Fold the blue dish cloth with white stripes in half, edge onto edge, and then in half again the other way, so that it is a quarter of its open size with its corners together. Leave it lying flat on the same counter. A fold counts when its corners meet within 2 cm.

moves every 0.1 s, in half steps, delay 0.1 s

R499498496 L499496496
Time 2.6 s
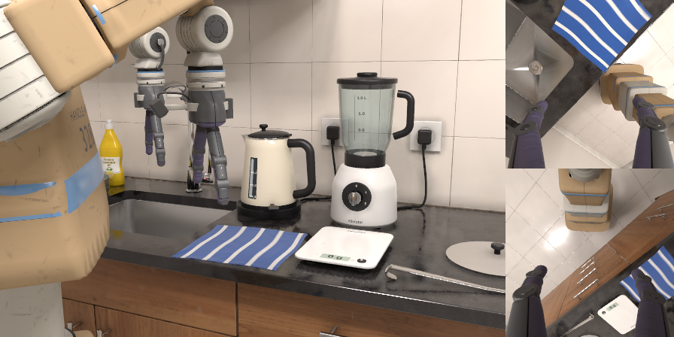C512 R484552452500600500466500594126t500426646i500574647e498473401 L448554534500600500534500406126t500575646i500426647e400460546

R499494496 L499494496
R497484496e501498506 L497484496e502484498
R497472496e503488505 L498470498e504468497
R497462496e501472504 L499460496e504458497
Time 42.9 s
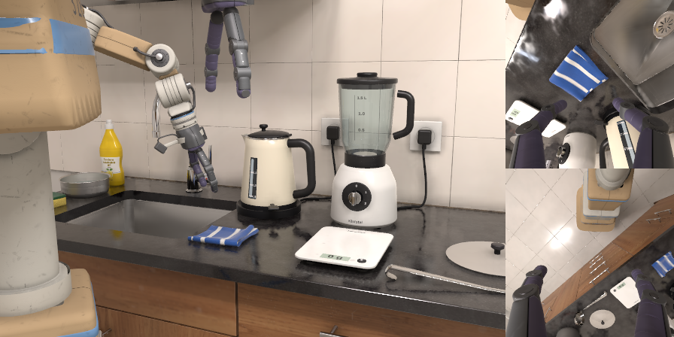C512 R493512428500600500466500594126t500426646i500574647e506425378 L474576559529596505462507592070t500544646i500457647e404486559

L499486486
hold
L497496496500500500500
hold
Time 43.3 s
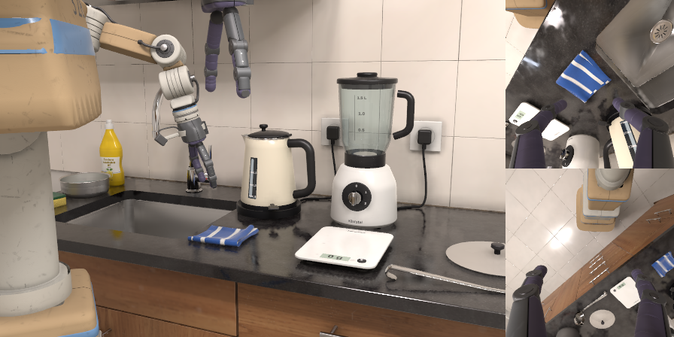C512 R493512428500600500466500594126t500426646i500574647e506425378 L474574557525597504462506592070t500544646i500457647e406485559

hold
hold
hold
hold
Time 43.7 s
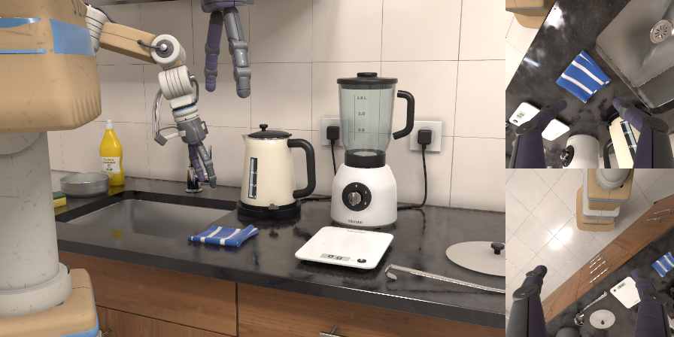C512 R493512428500600500466500594126t500426646i500574647e506425378 L474574557526597504462506592070t500544646i500457647e406485559

hold
hold
hold
hold
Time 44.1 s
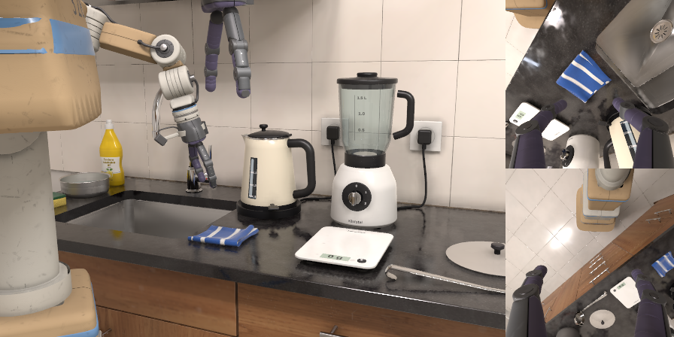C512 R493512428500600500466500594126t500426646i500574647e506425378 L474574557526597504462506592070t500544646i500457647e406485559

done
